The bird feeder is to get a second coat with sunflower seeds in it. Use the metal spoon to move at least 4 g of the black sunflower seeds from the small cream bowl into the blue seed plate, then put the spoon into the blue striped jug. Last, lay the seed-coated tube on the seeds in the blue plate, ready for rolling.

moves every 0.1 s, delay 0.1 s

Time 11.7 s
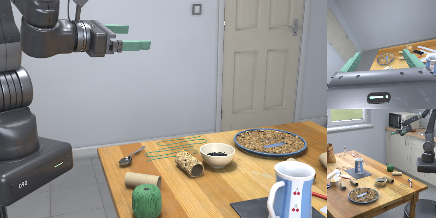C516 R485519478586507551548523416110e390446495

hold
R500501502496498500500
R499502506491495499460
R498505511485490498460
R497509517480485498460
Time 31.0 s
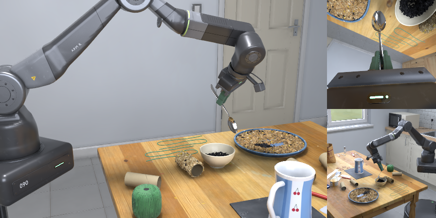C516 R545582547471583547435519427008e478491513

R458503478488488502500
R467506482490489502500
R478508487493492502500
R487508493496495501500
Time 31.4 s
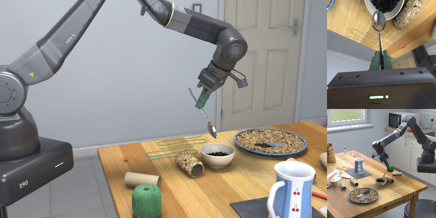C516 R527583538462588527449504414008e470483515

R493505497
hold
hold
hold
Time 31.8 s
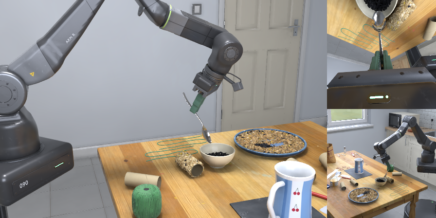C516 R524586537460589522452500412008e470482516

R501509498500500502500
R503520498501500504500
R504526498502500504500
R503526498502500502500
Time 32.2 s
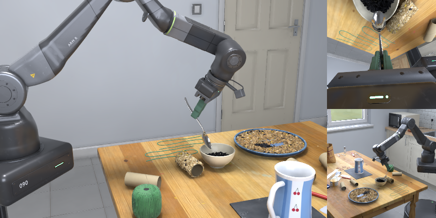C516 R525592536456587523453499412008e473486516

R500523499500500499500
R498519500497500495500
R497513501495500491500
R496509501495500489500
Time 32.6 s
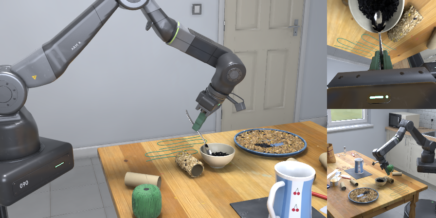C516 R526602536459589521452499412008e477492517

R496508500495500488500
R497508500494500488500
R498508501494500488500
R498508501494500488500
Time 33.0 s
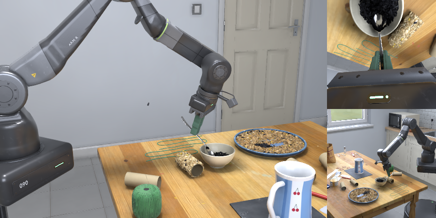C516 R525605536475596513452499412008e472486520

R498508500494500488500
R499509499494500488500
R500509499494500488500
R500508499494501489500
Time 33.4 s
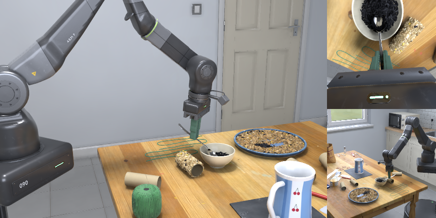C516 R525610536492600503452499412008e467483524

R500507499494501490500
R502506498495500490500
R502505498495500490500
R502504497495500490500
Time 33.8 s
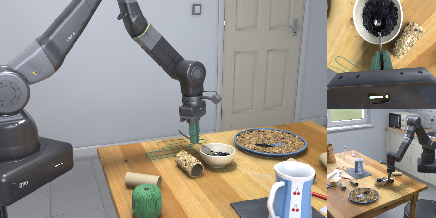C516 R525613536507600495452499413008e465482528

R501503498495500490500
R502502498495500491500
R502501498495500491500
R501501498496500491500
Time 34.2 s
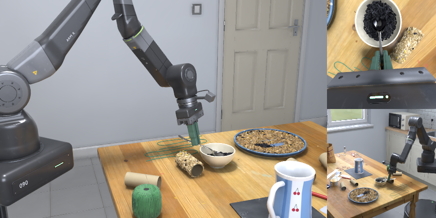C516 R527615535521597487451499413008e463482531

R501501498496500491500
R501501499496500492500
R499501500496500492500
R498501500496500492500
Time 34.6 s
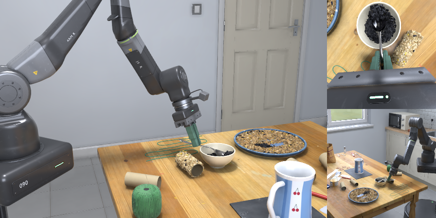C516 R527616535532593481451499413008e463483533

R496501501496500492500
R495501502496500491500
R494500502495499489500
R494499502494499487500
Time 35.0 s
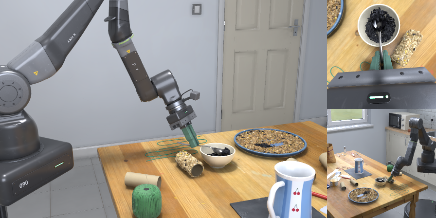C516 R526616536544586474451499413008e463484534

R496499502493500486500
R498499501493500486500
R500499500493500486500
R501499499494500487500
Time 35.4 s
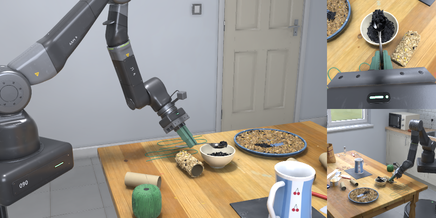C516 R524616536560572466451499413008e465488537

R502499499496500490500
R501499499497500493500
R500499499498500496500
hold
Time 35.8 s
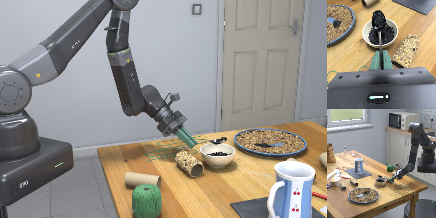C516 R525616536569561461451500413008e467493541

hold
hold
hold
hold
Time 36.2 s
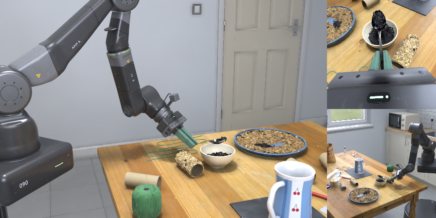C516 R525616536569561461451500413008e467493542

R503496504501500503500
R506493510503500506500
R511490516504500508500
R517490522505500509500
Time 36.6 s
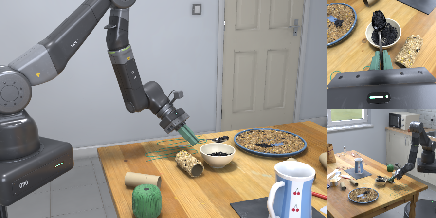C516 R527615539565566463451499413008e465491541

R523491529505500509500
R527494533505500509500
R530496535505500509500
R530498535505499509500
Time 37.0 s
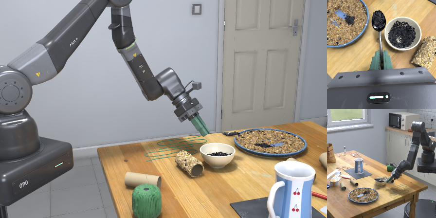C516 R539612552555577469451499413008e463490544

R530499535506499508500
R530499535508500507500
R529499534511500506500
R527498531513499506500
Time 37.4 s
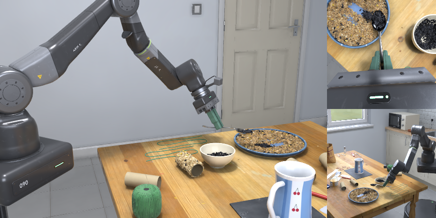C516 R553611567546586478452503413008e465498549

R521497521515499506500
R513496510517500506500
R509494504518500505500
R508494502518500505500
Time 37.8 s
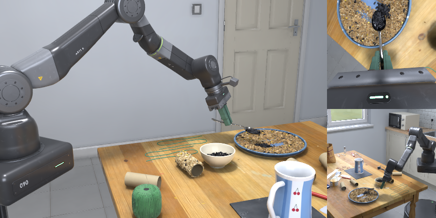C516 R561611575538593500451520415008e470502547

R507495500517500506500
R507494498517500506500
R506493497518500505500
R505493496518500505500
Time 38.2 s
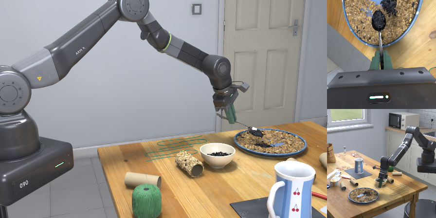C516 R565609575531592524449537422008e474501539

R505492495518500506500
R504491493518500506500
R504491491518500506500
R503491491518500506500
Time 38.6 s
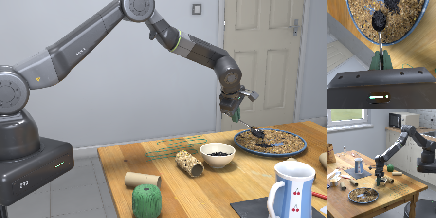C516 R568606573524584548445553435008e478501530

R504492491518500506500
R504492490517500505500
R504492490516500505500
R503493490515500505500
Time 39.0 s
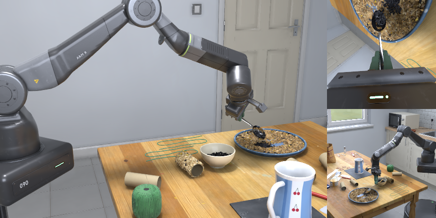C516 R570602569518570569441564450008e484503519

R502494491513500504500
R502495493511500503500
R501496495508500502500
R500498496505500501500
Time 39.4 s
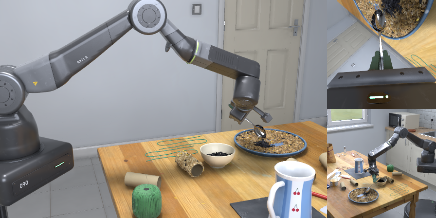C516 R571601565515557581437568463008e488508512

R499498498503500501500
hold
hold
hold
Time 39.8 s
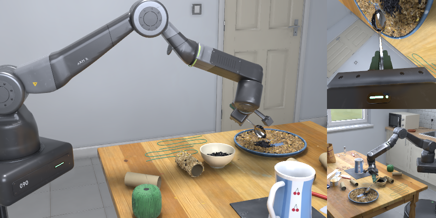C516 R571600565514555583436569465008e489509510

hold
hold
R499498500
hold
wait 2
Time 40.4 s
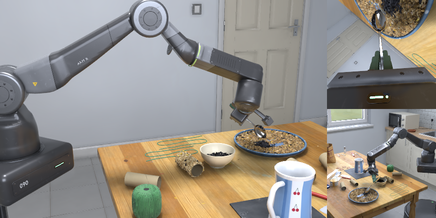C516 R571600565514555583436569465008e489509510

R500497498502500502500
R502495497504500504500
R504493494506500507500
R505492493508500509500
R507492492510500510500
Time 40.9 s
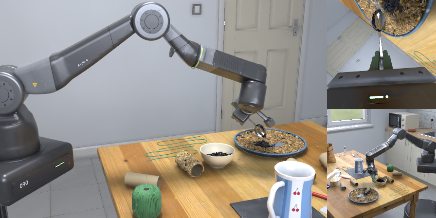C516 R573599564511551585432566469008e490512508

R507492492510500510500
R507493492509500509500
R505493494508500508500
R504496495506500506500
